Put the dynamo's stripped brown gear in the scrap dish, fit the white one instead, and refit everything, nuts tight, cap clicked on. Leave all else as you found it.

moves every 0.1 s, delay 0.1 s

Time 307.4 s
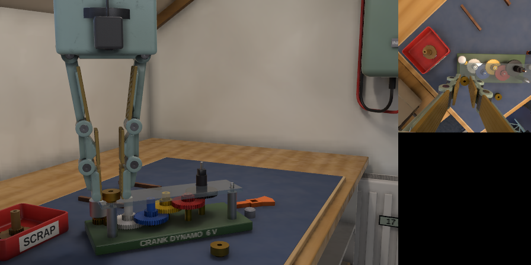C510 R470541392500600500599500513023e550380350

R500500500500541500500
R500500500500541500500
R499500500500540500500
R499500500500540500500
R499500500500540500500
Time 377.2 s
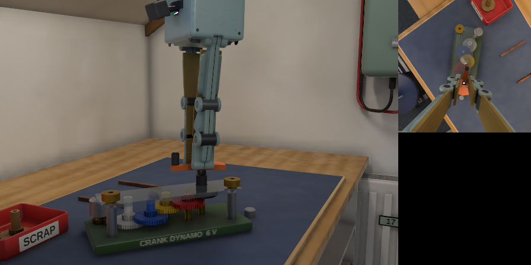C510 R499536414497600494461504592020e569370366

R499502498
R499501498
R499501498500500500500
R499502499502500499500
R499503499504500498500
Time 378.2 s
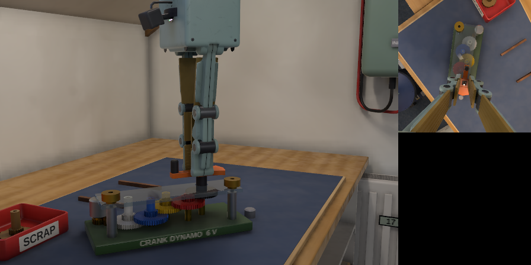C510 R499538413500600500461500592020e566370363

R500501500500500500513
hold
hold
hold
hold
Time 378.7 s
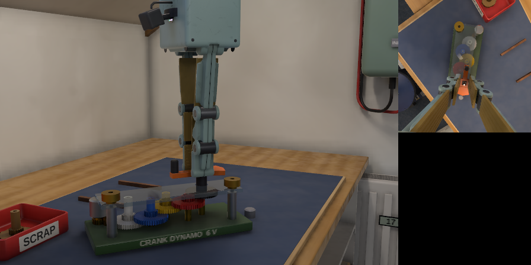C510 R499538413500600500461500592034e566370363

hold
hold
hold
R500491500
R501481500
R508476503
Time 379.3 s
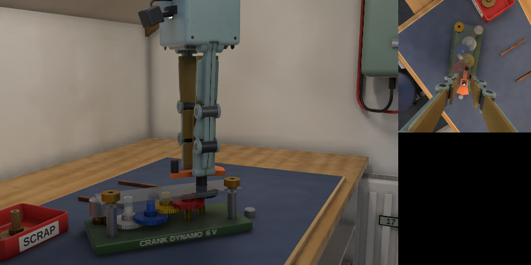C510 R499534413500600500461500592034e568368362

R517479507500500500497
R531490512
R540502515499501500496
R538520516
R530534512
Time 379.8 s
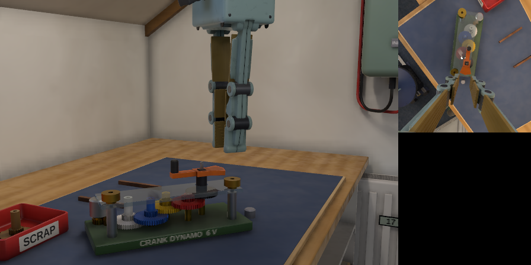C510 R515532420499600500462499592030e578362366

R518543507
R508543504
R502534501
R501523500
R501510499
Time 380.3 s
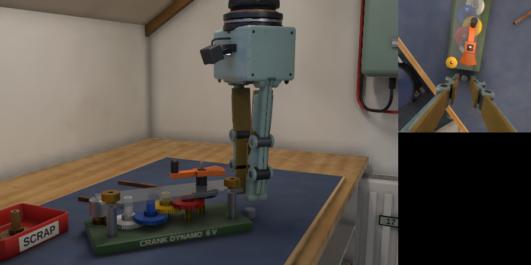C510 R520551422500600499462501592030e573373374

hold
R500500500
hold
hold
hold
R499506500
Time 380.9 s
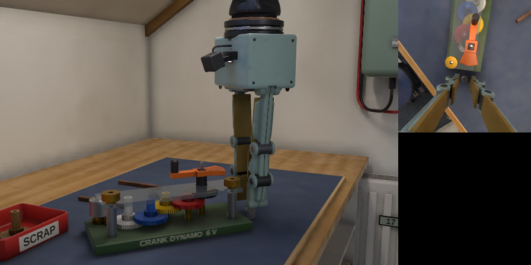C510 R520552422500600500462500592030e573373374

R499512500
R500514500
R500510500
R500505500
hold
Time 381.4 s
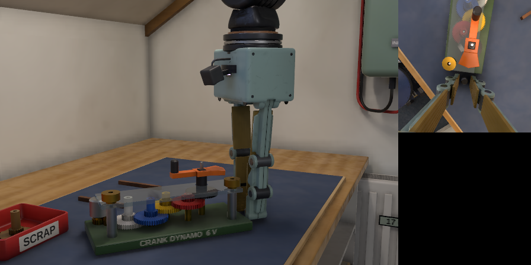C510 R520558422500600500462500592030e571377376

hold
R500499500500500500479
R500500500
hold
hold
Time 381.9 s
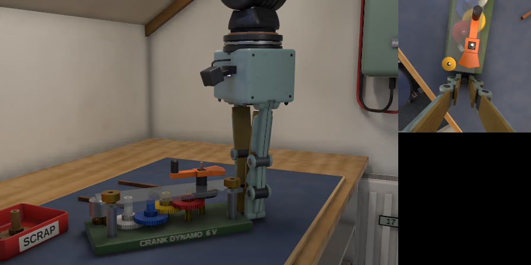C510 R520558422500600500462500592017e571377376

hold
hold
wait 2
R500491500
R499480500
R498466499
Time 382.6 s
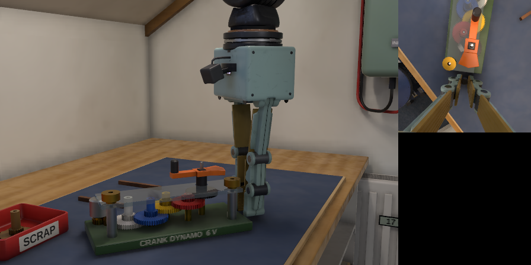C510 R520553422499600500462500592016e572374374

R495460498
R490456496
R485456494
R477462491
R470470488
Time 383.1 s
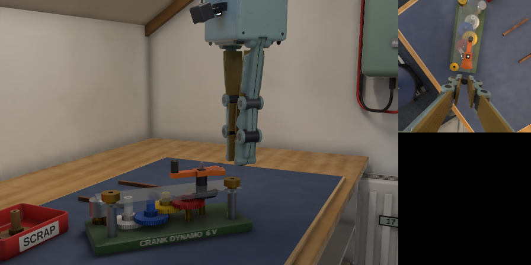C510 R513531419499600500462499592016e577362365

R467487487
R470501488
R478512492
R489515496
R496510499
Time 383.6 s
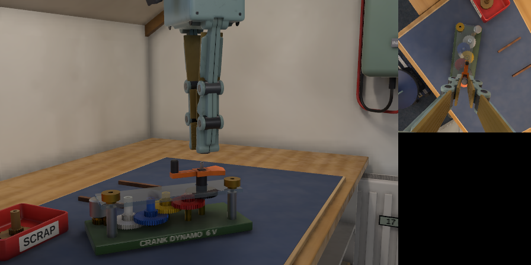C510 R501531414501600500462500592016e569366362

hold
hold
hold
hold
R500501500
R500502500
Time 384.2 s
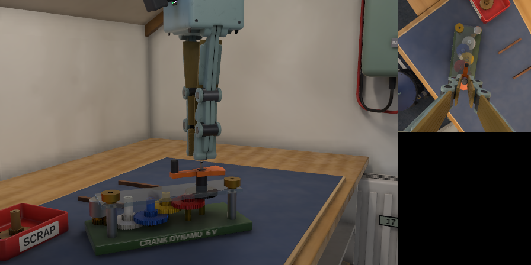C510 R500532414500600500462500592016e569367362

R500503500
R500504499
R500505500
R500505500
R500505500
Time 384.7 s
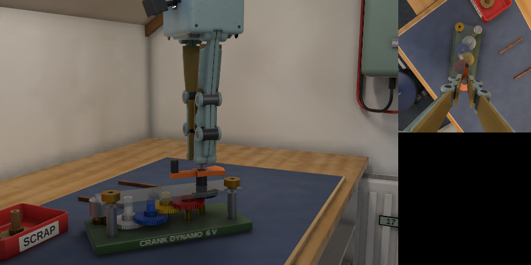C510 R500534414500600500462500592016e568368362

R500505500
R500505500
R500505500
R500507500
R500509500
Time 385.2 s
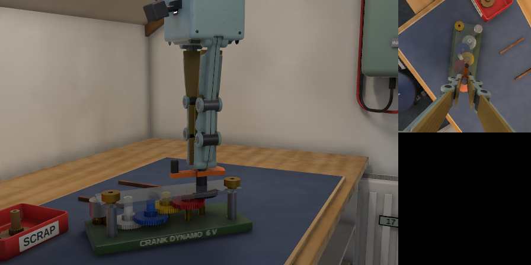C510 R500535414500600500462500592016e568369363

hold
hold
R500504500
R500500500
R500499500
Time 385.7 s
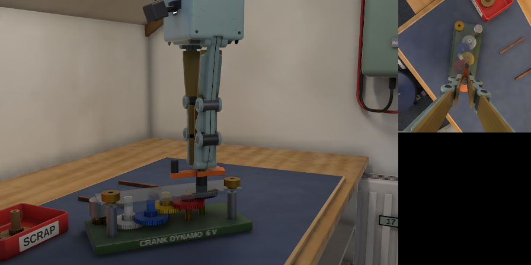C510 R500535414500600500462500592016e568368363

hold
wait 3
R500499500500500500513
hold
hold
hold
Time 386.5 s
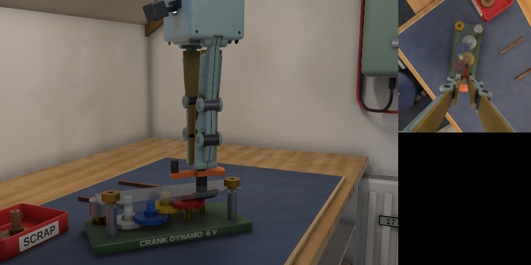C510 R500535414500600500462500592030e568368363

hold
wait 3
R501489499500500500505
R503476497500500500519
R506460495
R508453493500500499533
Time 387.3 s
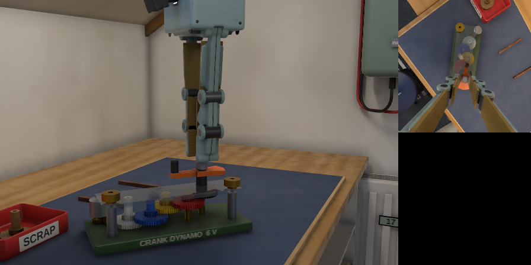C510 R501528413499600500462500592035e572362359

R510449492
R510451492499499499514
R509462494
R506475496499500499500
R503489498
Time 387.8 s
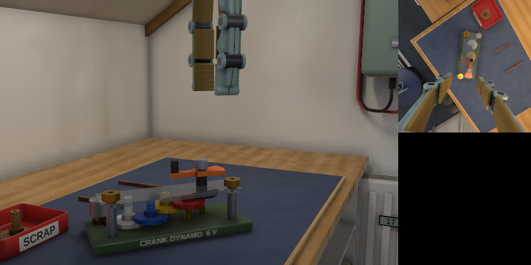C510 R506504409499600501461499592069e583349351

hold
hold
hold
hold
hold
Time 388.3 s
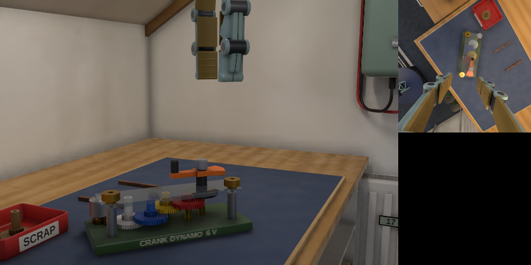C510 R506503409500600500461500592069e583349351

hold
hold
hold
hold
hold
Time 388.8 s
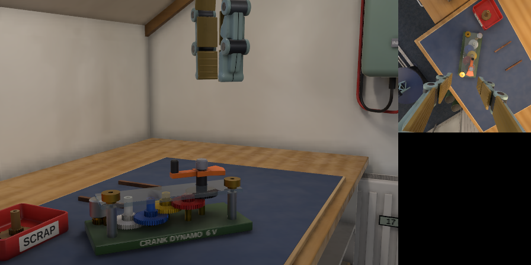C510 R506503409500600500461500592069e583349351

hold
hold
hold
hold
hold
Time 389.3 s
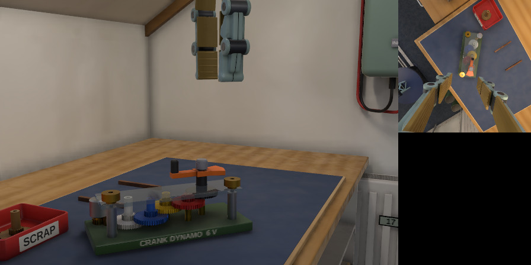C510 R506503409500600500461500592069e583349351

done
